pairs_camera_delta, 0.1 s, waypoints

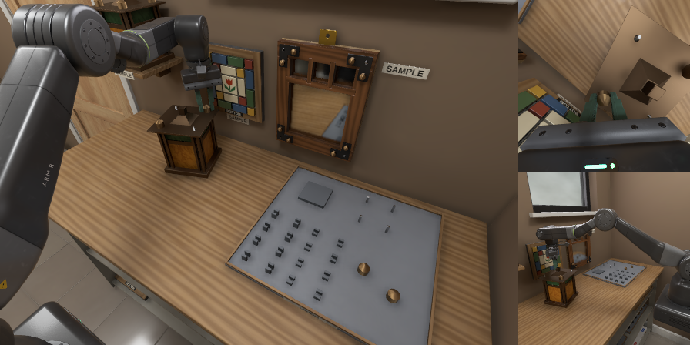R -169 -212 862, 3 75 66, -94 25 -24, 24. Base. Camera 596, -3 -75 -66

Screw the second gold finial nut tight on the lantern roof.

position x=-1 y=+1 z=-1 rotation rx=+0.0 ry=+4.8 rz=+4.1 grip=+8 | base forward=+0 left=+0 turn_left=+0.0
